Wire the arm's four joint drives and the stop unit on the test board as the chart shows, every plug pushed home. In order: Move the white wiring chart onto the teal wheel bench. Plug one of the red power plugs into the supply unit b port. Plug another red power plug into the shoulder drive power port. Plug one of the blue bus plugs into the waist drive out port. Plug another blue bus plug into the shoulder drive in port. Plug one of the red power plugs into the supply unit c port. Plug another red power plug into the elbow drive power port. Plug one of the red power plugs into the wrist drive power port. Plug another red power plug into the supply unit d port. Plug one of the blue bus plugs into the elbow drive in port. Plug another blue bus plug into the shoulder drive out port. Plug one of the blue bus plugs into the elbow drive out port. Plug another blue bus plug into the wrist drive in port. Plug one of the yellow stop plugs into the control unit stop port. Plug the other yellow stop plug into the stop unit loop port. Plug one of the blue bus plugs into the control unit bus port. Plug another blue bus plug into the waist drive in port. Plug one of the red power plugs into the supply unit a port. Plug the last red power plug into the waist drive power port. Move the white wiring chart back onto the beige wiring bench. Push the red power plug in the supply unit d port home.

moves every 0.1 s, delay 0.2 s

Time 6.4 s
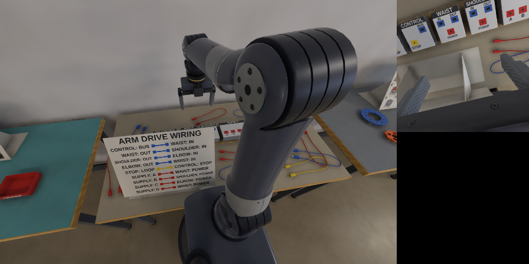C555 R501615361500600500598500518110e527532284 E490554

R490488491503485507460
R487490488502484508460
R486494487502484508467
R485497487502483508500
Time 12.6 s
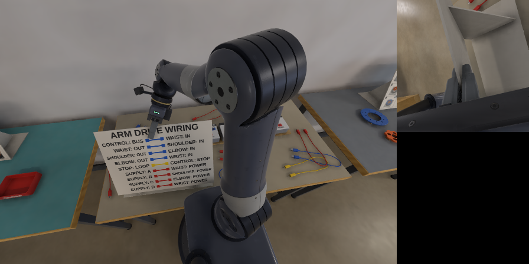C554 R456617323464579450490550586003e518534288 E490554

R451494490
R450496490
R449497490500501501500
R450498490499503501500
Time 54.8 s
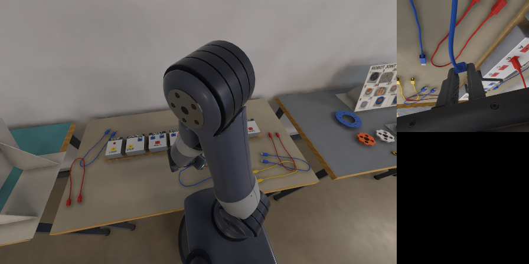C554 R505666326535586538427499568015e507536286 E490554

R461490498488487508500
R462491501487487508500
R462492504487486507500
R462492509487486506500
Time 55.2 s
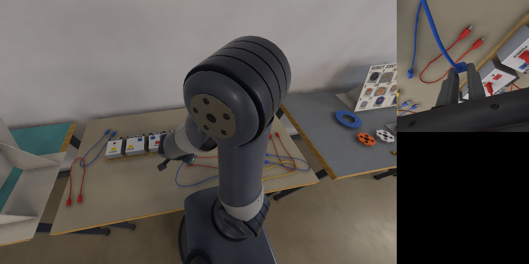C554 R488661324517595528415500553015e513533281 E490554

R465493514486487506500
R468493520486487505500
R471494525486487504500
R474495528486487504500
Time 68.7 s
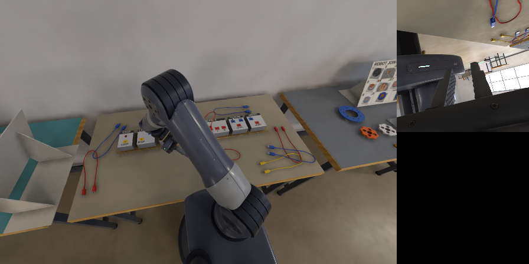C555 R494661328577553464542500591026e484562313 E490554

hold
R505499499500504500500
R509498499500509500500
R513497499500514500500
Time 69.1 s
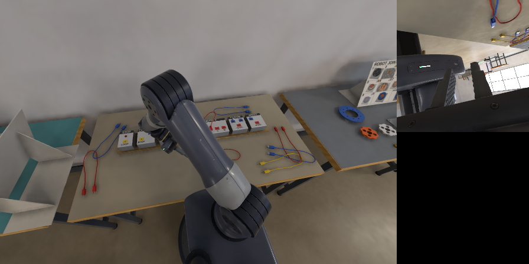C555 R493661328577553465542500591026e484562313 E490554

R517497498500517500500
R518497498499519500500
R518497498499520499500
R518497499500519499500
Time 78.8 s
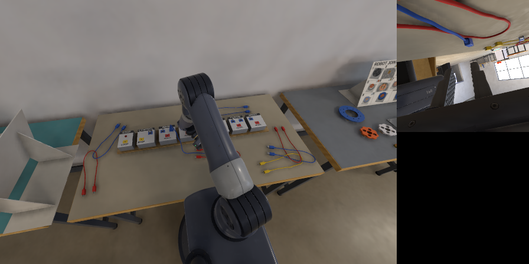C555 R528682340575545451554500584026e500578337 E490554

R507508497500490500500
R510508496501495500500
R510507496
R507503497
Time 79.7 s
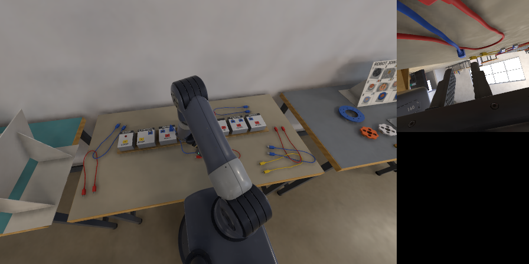C555 R532687339583545468537500593026e495580336 E490554

R502500499
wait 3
R514503494
R527506488
R529509487500500501500
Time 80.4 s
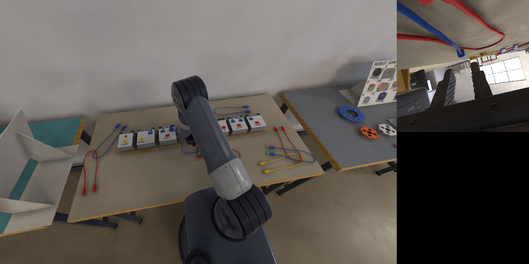C555 R533687339583545468537499593026e495580336 E490554

R523510490
R516510493
R511509496
R506507498
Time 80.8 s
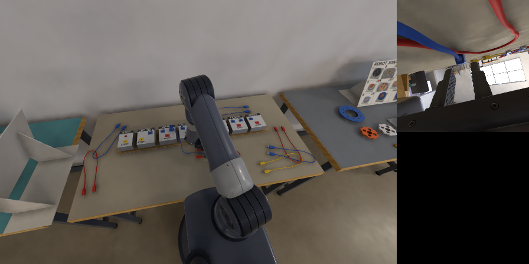C555 R544691334583546467537500593026e500581339 E490554

R503505499
R501502499500499500500
hold
R500500499500500500500
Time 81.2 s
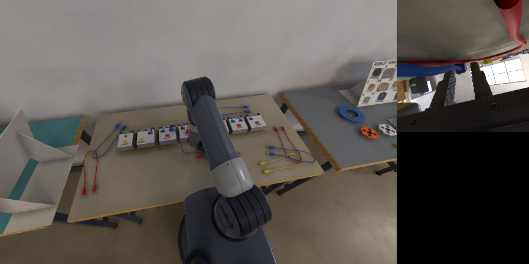C555 R546694333583546468537500593026e502584341 E490554

hold
R501500500500500500474
hold
R501499499
hold
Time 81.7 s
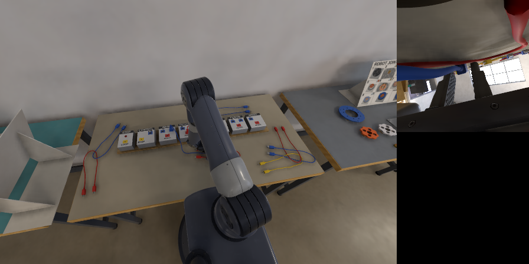C555 R546695333583545468536500593023e501584341 E490554

R500498499
R499488500
R498478501500502501500
R497475502502508505500
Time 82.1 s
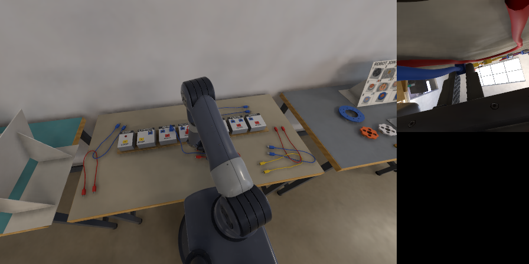C555 R546694333583545468536500593012e501584341 E490554

R497476502504514507500
R495477503504516508500
R494478503505516508500
R493478504506516508500
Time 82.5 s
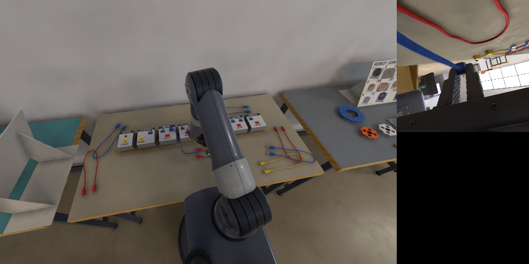C555 R545684334576552461546500589012e507572337 E490554

R492478505506517508500
R491479505506517508500
R491480505507517507500
R490481506507516506500
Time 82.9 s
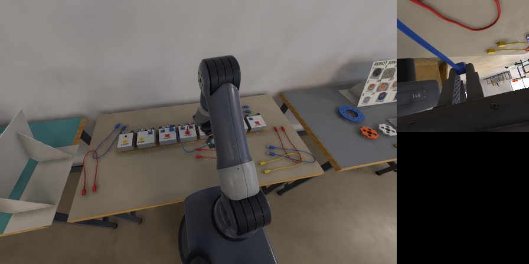C555 R541675336558564449566500575012e516561331 E490554

R489481508508516506500
R488482508508516506500
R488483508508516505500
R487484509509517504500
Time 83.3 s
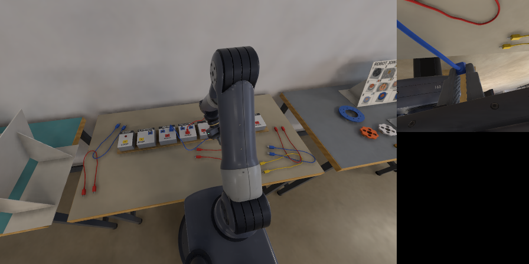C555 R537666339538575445583500556012e523553324 E490554

R486486510509517504500
R485487510509516504500
R483488511510516503500
R483490511510516502500
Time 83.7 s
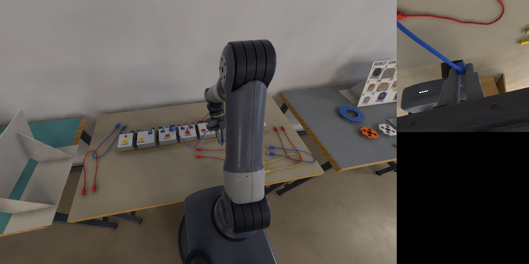C555 R531659344519584448594500534012e527547318 E490554

R483491512509516502500
R483492513510516501500
R482493512510516501500
R482494512510516500500
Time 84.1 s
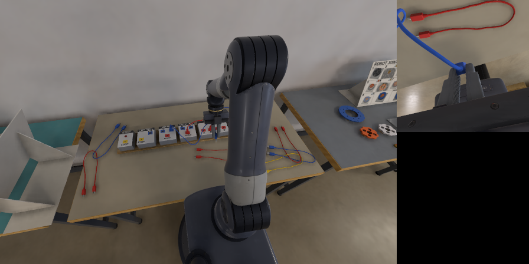C555 R523655349504591458600500509012e528543313 E490554

R482494513510516499500
R481495513510516499500
R481496513510517498500
R482497513510517498500
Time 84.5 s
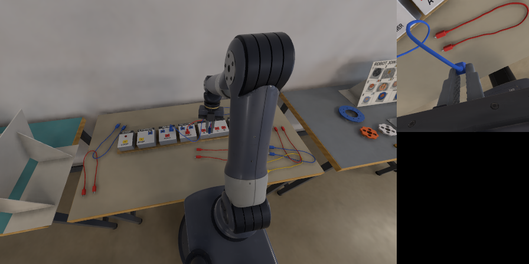C555 R515652355496596472599500485012e527541308 E490554

R483497513509516497500
R482498513509516496500
R481499514509516496500
R482499513509516495500
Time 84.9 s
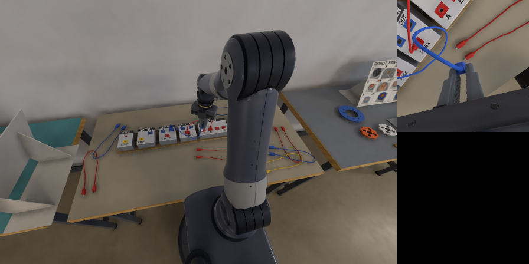C555 R507651361495599488592500461012e525539305 E490554

R482499513509516494500
R482499513508516494500
R482500514508516494500
R483500513507516494500
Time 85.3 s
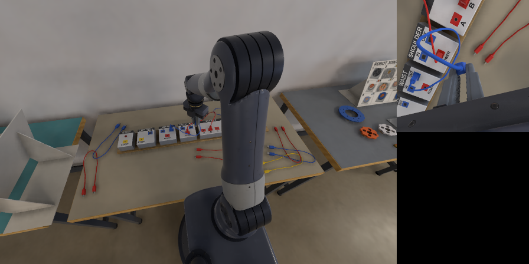C555 R498651367502600501580500440012e520539304 E490554

R483500513507516493500
R482501513507516492500
R482503512506516492500
R483505513505516492500
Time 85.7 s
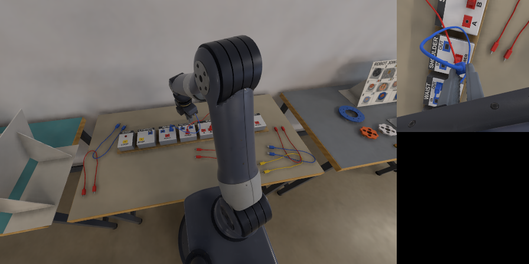C555 R490651373513599510562500422012e513542306 E490554

R484507512505516491500
R486511510505517491500
R489516508504516491500
R492522506503515491500
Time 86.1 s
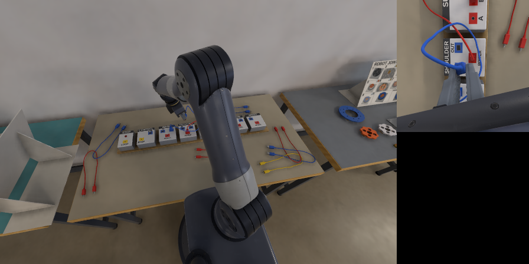C555 R482653379529595513542500409012e503550312 E490554

R494527504502513493500
R497530503501508496500
R499529502
R500523500
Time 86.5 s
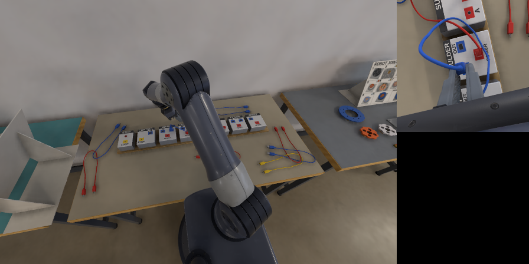C555 R478663382543590508519500402012e493562320 E490554

R500516499
R501507499
hold
hold
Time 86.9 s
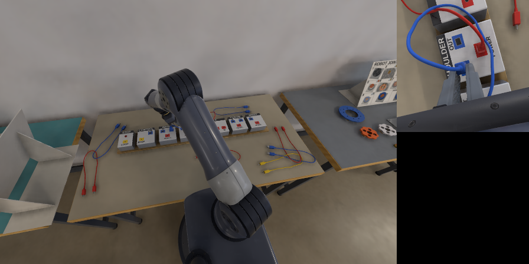C555 R477673383545589508517500402012e490568324 E490554

R501499499
hold
hold
hold
R501498499
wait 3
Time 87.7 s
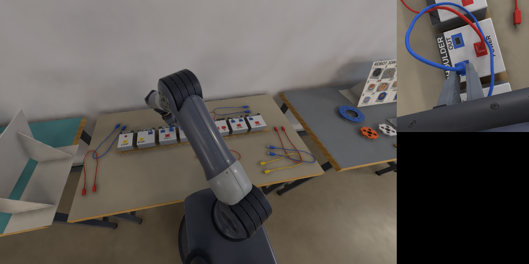C555 R477674383544589508518500402012e490568324 E490554

R501504499501496500500
R500508499501494500500
R500507499501496500500
R501505500501498500500
R502504499
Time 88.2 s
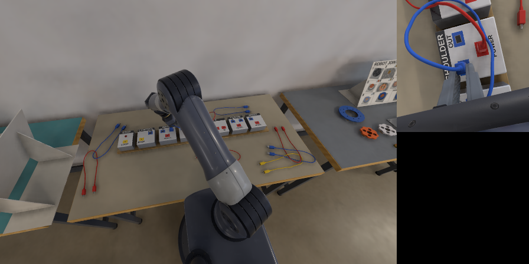C555 R477676383544589511523501403012e489568324 E490554

R501504499
R501504499
R501504500
R501503500
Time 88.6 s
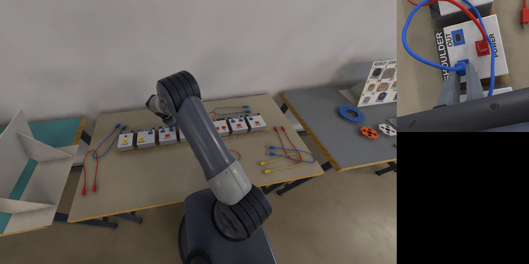C555 R477678382544589512524501403012e489569324 E490554

hold
hold
hold
R501503500
R501505500
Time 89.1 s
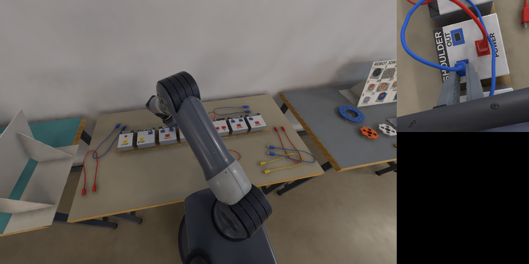C555 R477679383544589512524501403012e488570325 E490554

R501507500
R501508500
R501510500
R501509500
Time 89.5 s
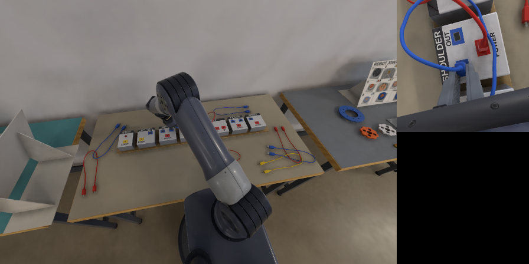C554 R477680383545589512524501403012e488571326 E490554

R501509500
R501508500
R501505500
R501502500
R501500500
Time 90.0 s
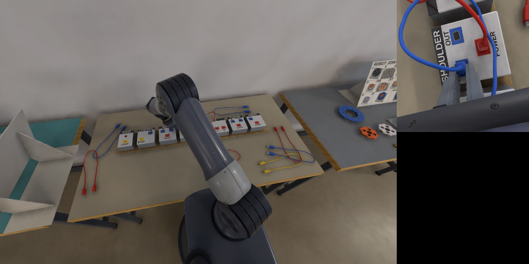C554 R477681383545588512524501403012e487572326 E490554

R501498500
R501497500
hold
hold
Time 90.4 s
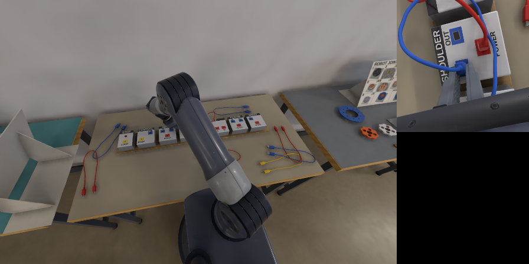C555 R477681382544589512524501403012e488571325 E490554

R501497500500500500514
R501497500500500500511
hold
hold
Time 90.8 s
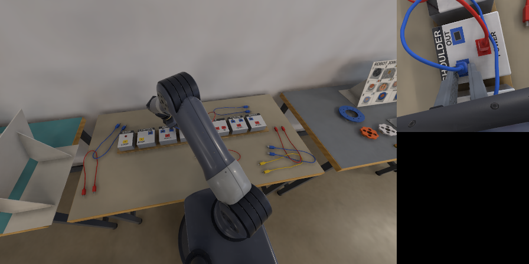C555 R477680383544589512524501403022e488571325 E490554

R499494498
R495483497
R495472494500501502500
R499464490499501505500
R507468488498502510500
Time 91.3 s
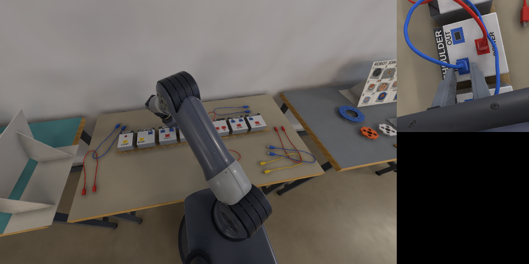C555 R476677382544589512524501403023e489569324 E490554

R516479486497503515500
R523490486496503518500
R525495486495503519500
R525497486496504519500
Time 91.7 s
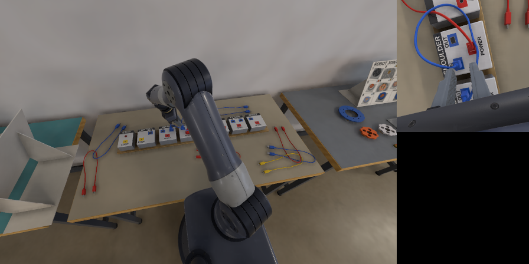C555 R478665378531595508521502402023e497557318 E490554

R526498486496504519500
R525499486497503519500
R525500487497503519500
R526501486497503519500
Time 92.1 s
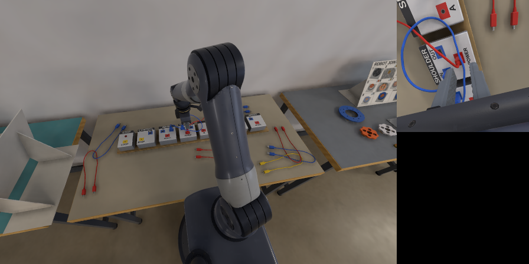C555 R489663372503600501515501401023e512547314 E490554

R525501486497503519500
R524502487498503519500
R524504487498503519500
R524506487498503518500
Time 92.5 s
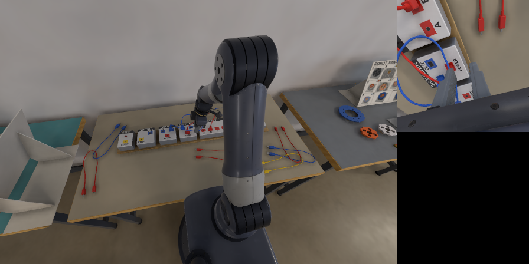C555 R500664366475597498511501401023e525543312 E490554

R524508487498503519500
R523510487499503519500
R521512488499504519500
R519515489499503519500
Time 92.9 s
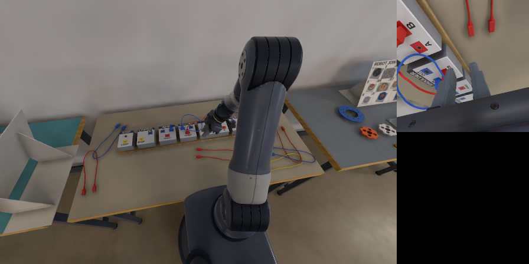C555 R510667361449586498505500400023e537545316 E490554

R518519490500503519500
R514522491500503519500
R510524492500503519500
R504524494500503517500
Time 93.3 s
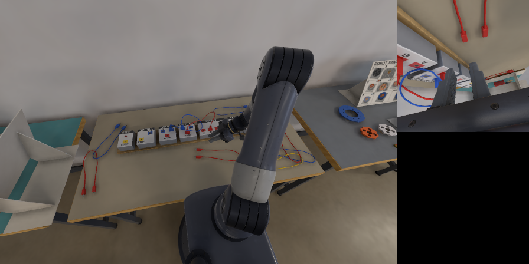C555 R519673356426568500500500400023e552555326 E490554

R497521495500502513500
R492516497500501507500
R490512499
R492507499
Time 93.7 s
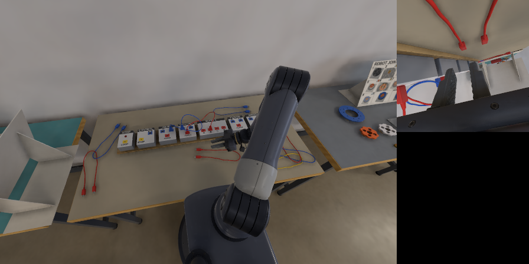C555 R520683353412547504496500400023e565573336 E490554

R496503499
R499500499
hold
hold
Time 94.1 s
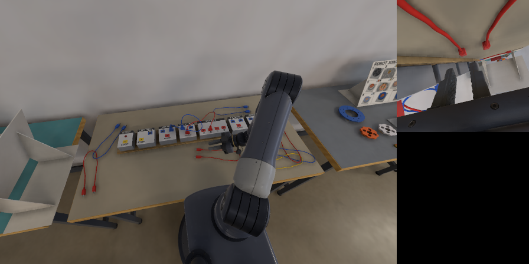C555 R517687353411545504496500400023e564577339 E490554

hold
hold
R499500500
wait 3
R486503499501500500505
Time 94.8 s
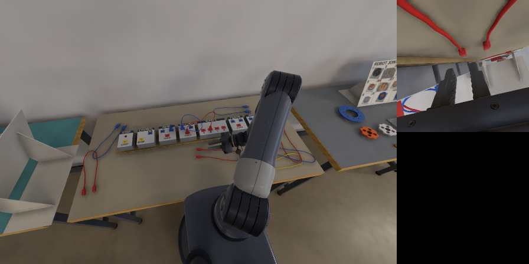C555 R517687353411545504496500400023e564577339 E490554

R473507500
R470510500500500500500
R475512499
R484511499
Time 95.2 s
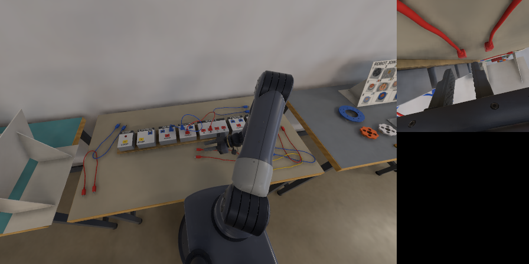C555 R509689353411545504496501400028e560578341 E490554

R490510499
R495507500
R498504500
hold
